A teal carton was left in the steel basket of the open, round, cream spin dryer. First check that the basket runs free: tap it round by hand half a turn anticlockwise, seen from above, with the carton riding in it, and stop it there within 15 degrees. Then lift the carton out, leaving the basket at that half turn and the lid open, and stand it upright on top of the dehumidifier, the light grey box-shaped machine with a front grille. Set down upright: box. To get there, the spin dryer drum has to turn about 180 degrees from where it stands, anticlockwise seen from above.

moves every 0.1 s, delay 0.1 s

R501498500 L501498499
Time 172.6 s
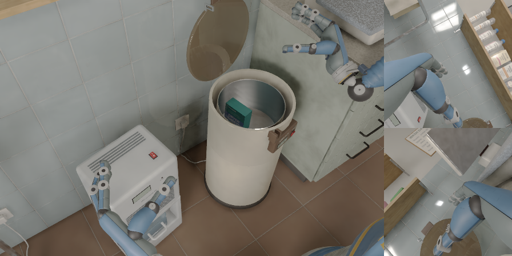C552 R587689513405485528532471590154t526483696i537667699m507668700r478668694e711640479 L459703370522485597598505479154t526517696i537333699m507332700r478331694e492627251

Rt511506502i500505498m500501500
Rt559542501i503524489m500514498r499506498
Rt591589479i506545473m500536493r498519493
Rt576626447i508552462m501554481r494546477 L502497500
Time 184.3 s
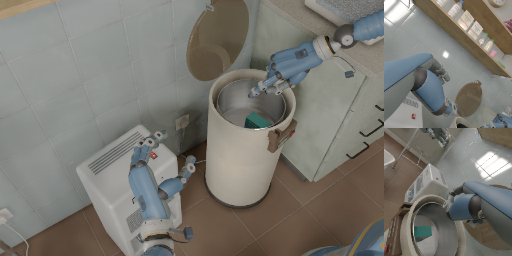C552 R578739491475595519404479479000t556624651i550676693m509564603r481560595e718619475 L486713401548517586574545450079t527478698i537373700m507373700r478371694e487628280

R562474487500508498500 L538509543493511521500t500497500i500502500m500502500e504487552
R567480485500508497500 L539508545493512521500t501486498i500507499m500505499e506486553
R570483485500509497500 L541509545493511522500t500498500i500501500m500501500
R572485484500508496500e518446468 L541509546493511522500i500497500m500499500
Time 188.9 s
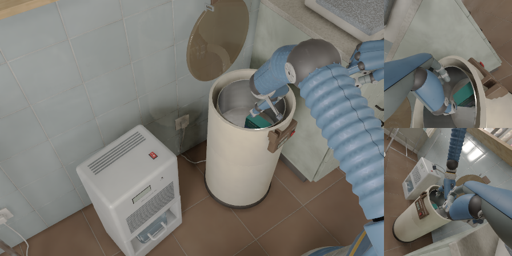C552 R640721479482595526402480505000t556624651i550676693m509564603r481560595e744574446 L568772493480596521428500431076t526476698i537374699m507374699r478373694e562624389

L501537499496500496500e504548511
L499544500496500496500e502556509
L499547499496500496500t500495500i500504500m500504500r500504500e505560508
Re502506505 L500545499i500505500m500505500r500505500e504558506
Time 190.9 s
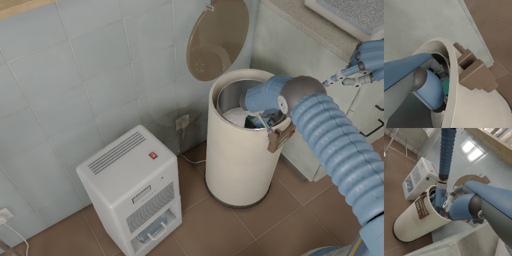C552 R640722479482595525402480505000t556624651i550676693m509564603r481560595e744574446 L569799493486598515428500431048t527465698i537391700m507391700r478391694e563652392

Lt501484497i500505499m500502499
Lt501484497i500507498m500504499
Li500509498m500505499
hold
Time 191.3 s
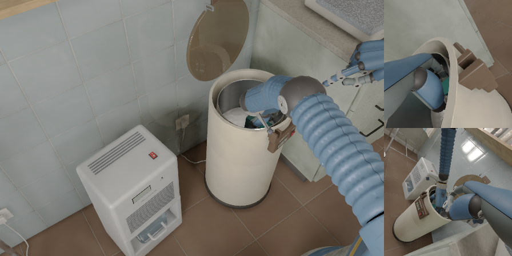C552 R640722479482595525402480505000t556624651i550676693m509564603r481560595e744574446 L569799493486598515428500431044t527461697i537391699m507391699r478392693e563652392

Lt500486497
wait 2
L499489499
L499478500
L497462501
L496449501e498466499
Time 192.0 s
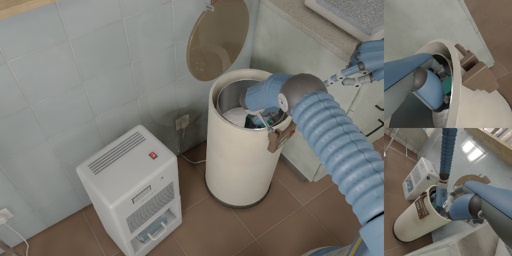C552 R640722479482595525402481505000t556624651i550676693m509564603r481560595e744574446 L568794493485598515428500431044t527461697i537391699m507391699r478392693e563648392

L496438502e498458497
L495430502
L495426503
L494425503e511454495
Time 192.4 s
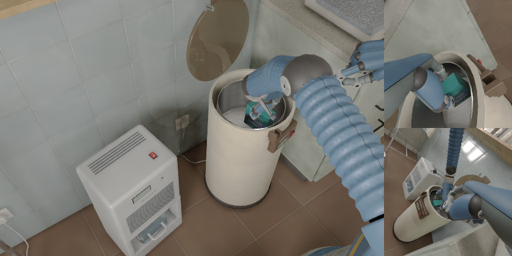C552 R640722479482595525402481505000t556624651i550676693m509564603r481560595e744574446 L567774495485598516428500431044t527461697i537391699m507391699r478392693e562630390

L494425503499499499500e510455492
L492425502499497499500e510457491
L486426499499495499500e512457490
L478430494499494500500e510459488
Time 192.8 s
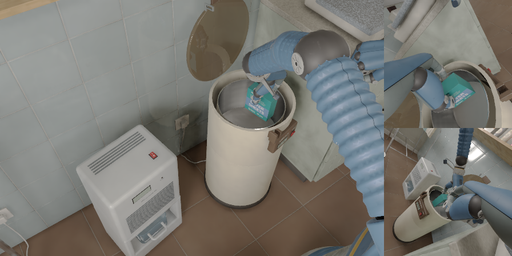C552 R640722479482595525402481505000t556624651i550676693m509564603r481560595e744575446 L565750496485598516429501429044t528461697i537391699m507391699r478392693e564612386

L465441486499494500500
L452454478499493500500t499486497
L442472470499493499500
L436486466499493499500e470490483
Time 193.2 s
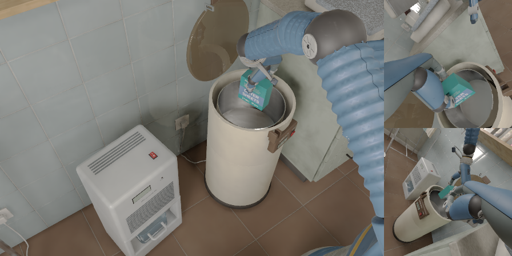C552 R640722479482595525402480505000t556624651i550676693m509564603r481560595e745575446 L553734491484598514435500424044t527461697i537391699m507391699r478392693e562599379

L434496464499493499500e465497484
L434500464499493500500e468500486
L435502463499492500500
L436502463499492501500
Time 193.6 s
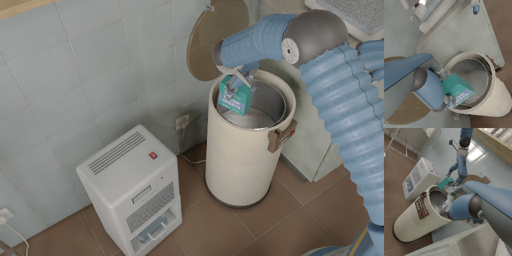C552 R640721479482595525402480505000t556624651i550676693m509564603r481560595e745575446 L532733479484598513441501419044t527461697i537391699m507391699r478392693e550596372

L435502463499492501500
L435501463499493501500e471506486
R500498499 L435501463499493500500e470508485
L435501463499493500500e470510485
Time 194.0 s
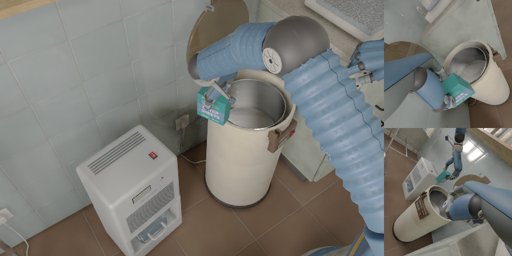C552 R640721479482595525402480505000t556624651i550676693m509564603r481560595e745575446 L511734468482598511448501415044t527461697i537391699m507391699r478392693e539595365

L435502463499492500500e472511486
L436502464499492500500
L436502464500492501500
L436502464500493501500
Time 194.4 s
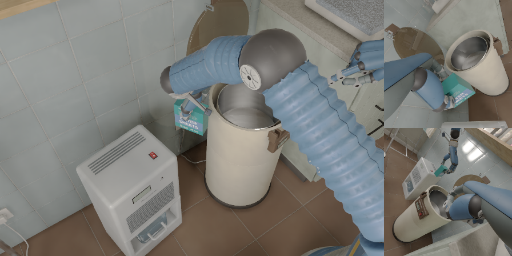C552 R640721479482595525402480505000t556624651i550676693m509564603r481560595e745575446 L490735456482598510455501411044t527461697i537391699m507391699r478392693e530596358

L436502464500493501500e474516485
L435501463499493501500e474519487
L436501463499492501500
L435501463499492501500
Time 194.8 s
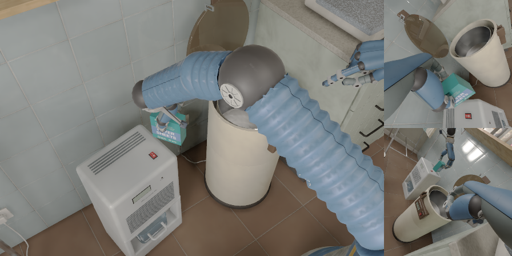C552 R640721479482595525402480505000t556624651i550676693m509564603r481560595e746575446 L469737444481598508462500408044t527461697i537391699m507391699r478392693e521600352

L436503464500492501500
L437507465500493501500e475529489
L439514466500493501500e473536489
L443522468500494501500
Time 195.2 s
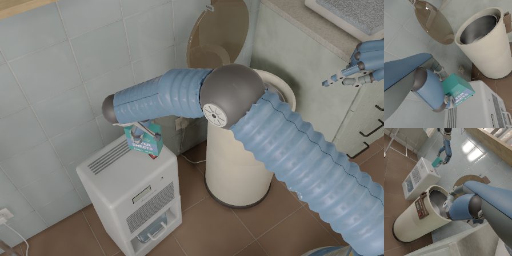C552 R640721479482595526402480505000t556624651i550676693m509564603r481560595e746575446 L448739433481598506469500405044t527461697i537391699m507391699r478392693e513607347

L454532473
L466537480
L480534488
L490527494500499502500
